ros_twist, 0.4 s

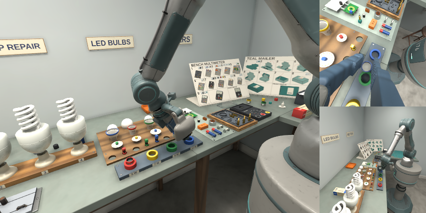R 385 198 69, 10 -56 -82, -99 -15 -1, 25. Base. Camera -42 502 385, 82 -43 -37, -48 -87 -6

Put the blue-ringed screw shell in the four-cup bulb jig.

twist: {linear: {x: -0.024, y: -0.113, z: -0.026}, angular: {x: 0.01, y: 0.01, z: -0.29}}
gripper: {position: 0.014}
cmd_vel: {linear: {x: 0.000, y: 0.000}, angular: {z: 0.000}}
